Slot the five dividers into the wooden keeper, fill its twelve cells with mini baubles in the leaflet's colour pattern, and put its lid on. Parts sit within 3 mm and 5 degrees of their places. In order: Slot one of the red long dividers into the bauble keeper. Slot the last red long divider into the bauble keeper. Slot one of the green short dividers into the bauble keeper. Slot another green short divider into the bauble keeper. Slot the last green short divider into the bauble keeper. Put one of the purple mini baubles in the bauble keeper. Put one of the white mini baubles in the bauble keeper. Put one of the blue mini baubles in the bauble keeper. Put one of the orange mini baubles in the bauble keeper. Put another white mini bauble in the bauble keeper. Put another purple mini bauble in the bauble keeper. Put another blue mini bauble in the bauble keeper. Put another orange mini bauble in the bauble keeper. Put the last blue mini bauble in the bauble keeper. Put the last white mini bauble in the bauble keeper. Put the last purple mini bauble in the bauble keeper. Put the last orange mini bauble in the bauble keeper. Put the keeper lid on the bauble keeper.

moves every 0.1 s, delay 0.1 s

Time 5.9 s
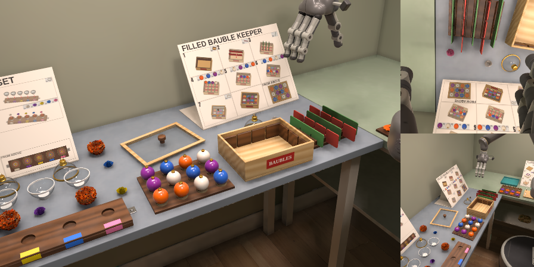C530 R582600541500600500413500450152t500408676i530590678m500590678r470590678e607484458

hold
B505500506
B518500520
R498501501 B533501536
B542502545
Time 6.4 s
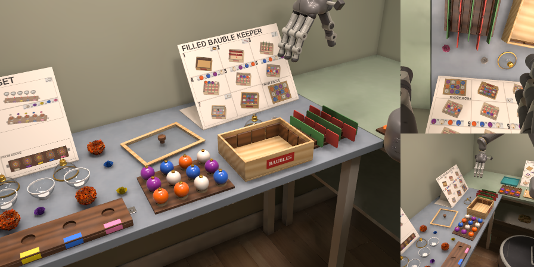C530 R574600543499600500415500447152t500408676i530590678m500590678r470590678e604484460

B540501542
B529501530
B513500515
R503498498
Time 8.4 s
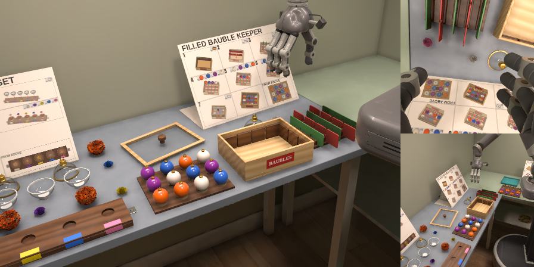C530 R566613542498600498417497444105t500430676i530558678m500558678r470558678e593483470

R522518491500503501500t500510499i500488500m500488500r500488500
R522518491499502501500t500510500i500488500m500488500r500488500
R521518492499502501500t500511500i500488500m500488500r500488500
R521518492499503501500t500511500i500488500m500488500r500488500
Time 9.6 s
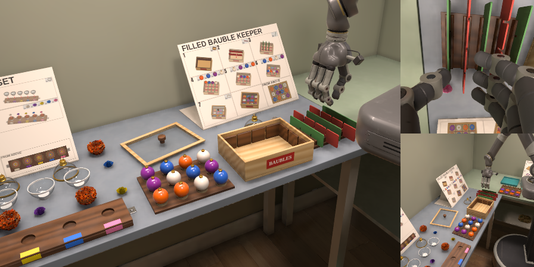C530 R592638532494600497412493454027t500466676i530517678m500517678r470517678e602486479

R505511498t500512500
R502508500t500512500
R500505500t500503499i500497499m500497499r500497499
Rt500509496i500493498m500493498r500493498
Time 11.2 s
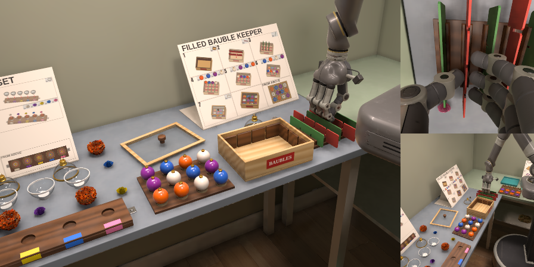C530 R593651530494600497411493455007t500483676i530513678m500513678r470513678e601493488

Re500502502
hold
hold
R500500500
Rt500504500i500497500m500497500r500497500
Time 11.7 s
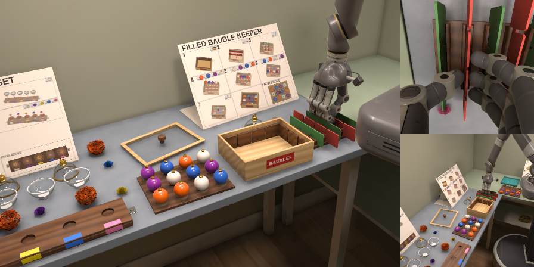C530 R593652530494600497411493455007t500483676i530513678m500513678r470513678e601494489

Ri500496500m500496500r500496500
Rt500505500
R500500500t500505500i500496500m500496500r500496500
Rt500501500i500501500m500501500r500501500
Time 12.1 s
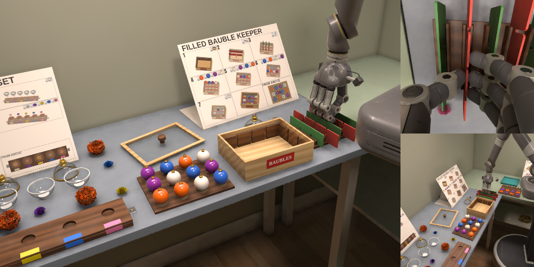C530 R593652530494600497411493455001t500486676i530511678m500511678r470511678e601494489

Rt500504498i500498499m500498499r500498499
Rt500508496i500496498m500496498r500496498
Rt500511495i500494498m500494498r500494498
R500499500t500510495
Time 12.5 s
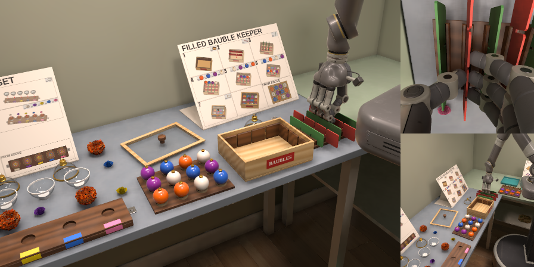C530 R593652530494600497411493455000t500488675i530510678m500510678r470510678e601494489

R500495500i500494498m500494498r500494498
R500490500
R500482500
R500475499
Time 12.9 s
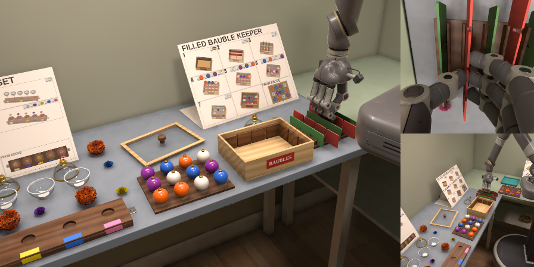C530 R593649530494600497411493455000t500488675i530510678m500510678r470510678e602493487

R497475498500498500500
R493479495500495501500
R487484491500490501500
R482487487499486500500
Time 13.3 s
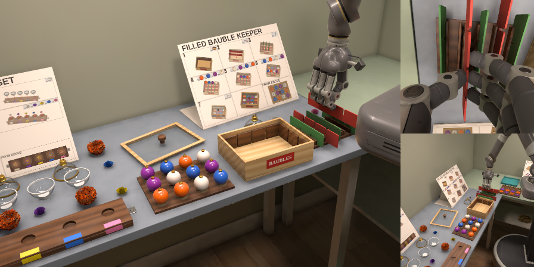C530 R591639528493600497414493450000t500488675i530509678m500509678r470509678e602486480

R478490484499484500500
R476491483500483500500
R477493483500483500500
R477494483499483501500e492496490
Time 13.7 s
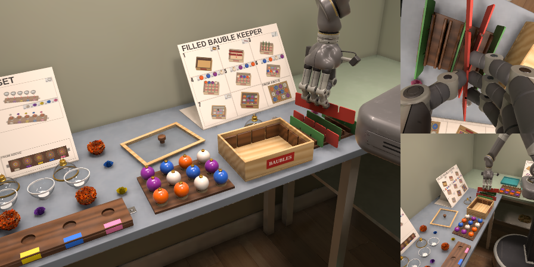C530 R581634521494600495429493430000t500488675i530509678m500509678r470509678e601483474

R476495483499482501500e492497491
R476495483499482500500
R476496482499483500500
R476497482499483501500
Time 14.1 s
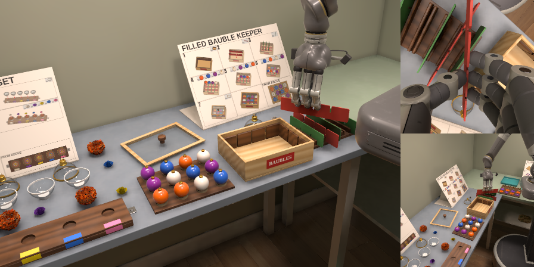C530 R571632513496600493450492414000t500488675i530509678m500509678r470509678e598481469

R476497483499483501500
R477497483499482500500
R476498483500482500500
R476499482500483501500
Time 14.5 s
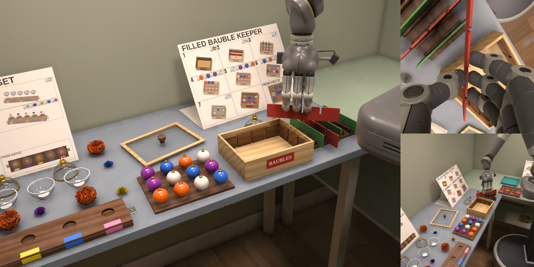C530 R560631505498600491475491404000t500488675i530509678m500509678r470509678e595480467

R476499482499483501500
R477499483499483500500
R476500483499483500500
R476500483499482500500
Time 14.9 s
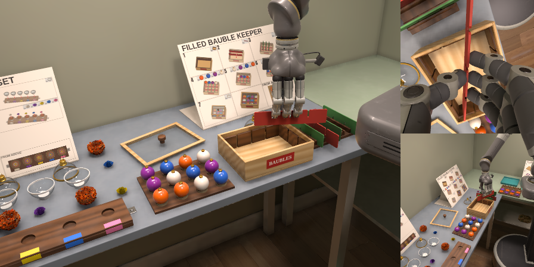C530 R548631496500599490505490401000t500488675i530509678m500509678r470509678e590481465

R477501483500483500500
R478502484500484500500
R480503485499486501500
R483504488499488501500
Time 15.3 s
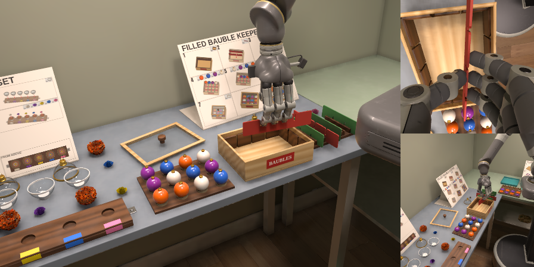C530 R540631489503599490527489404000t500488675i530509678m500509678r470509678e586482465

R487506491500490500500
R491508493500493500500
R495508496
R499506499500499500500
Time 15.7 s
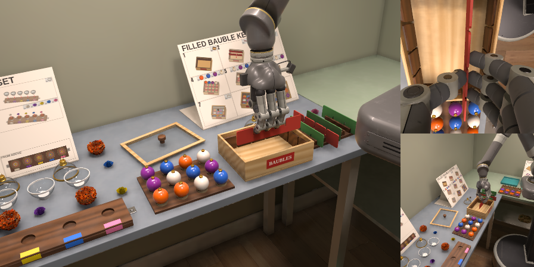C530 R535634485504599489539489409000t500488675i530509678m500509678r470509678e582484466

R500503500
R500501500
hold
hold
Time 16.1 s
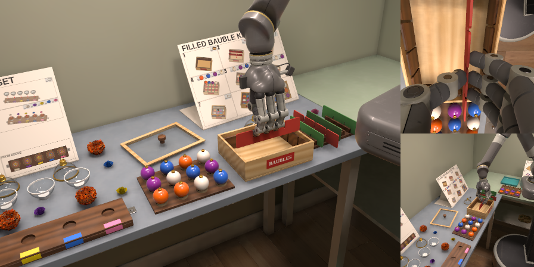C530 R535636485504599489540489409000t500488675i530509678m500509678r470509678e581485467

hold
hold
hold
hold
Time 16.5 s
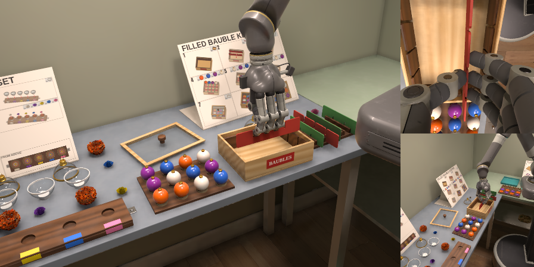C530 R535636485504599489540489409000t500488675i530509678m500509678r470509678e581485467

hold
hold
hold
hold
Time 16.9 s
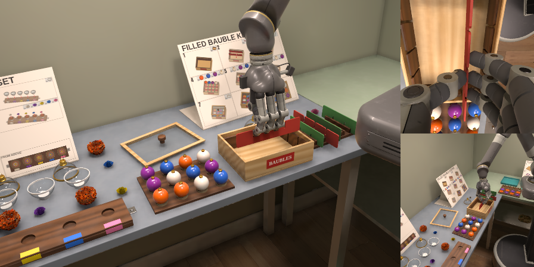C530 R535636485504599489540489409000t500488675i530509678m500509678r470509678e581485467

hold
hold
hold
hold
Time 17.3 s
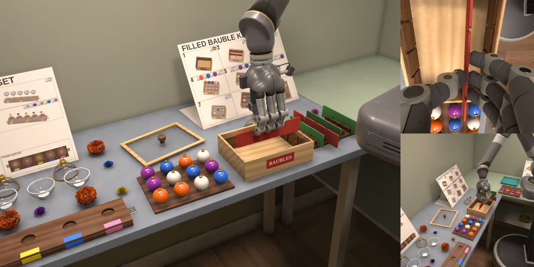C530 R535636485504599489540489409000t500488675i530509678m500509678r470509678e581485467

hold
R500501500501500500500
R501502500
R501502500
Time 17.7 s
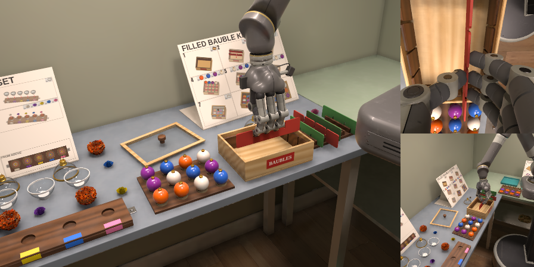C530 R535636485504599490540489409000t500488675i530509678m500509678r470509678e581485467

R501504500
R500507500
R500509500e492504501
R500511500e491505501
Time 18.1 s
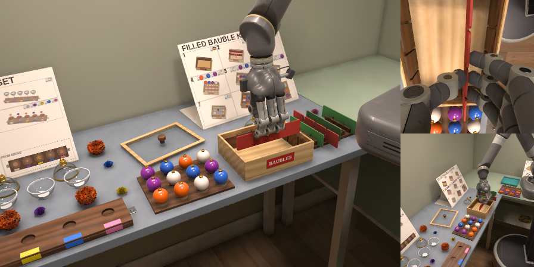C530 R535638485504599490540489409000t500488675i530509678m500509678r470509678e580486468

R500512500501500500500e492507505
R500514500e492508507
R500516500e491509507
R500516500
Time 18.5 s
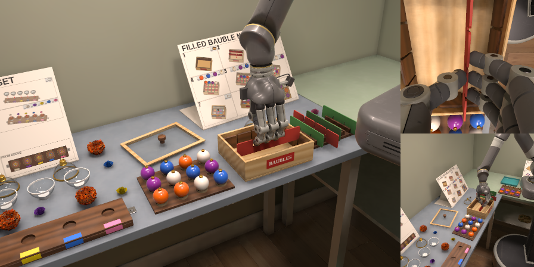C530 R535644486504599491540490409000t500488675i530509678m500509678r470509678e576489469

R500516500
R500514500
R500511500
R500507500
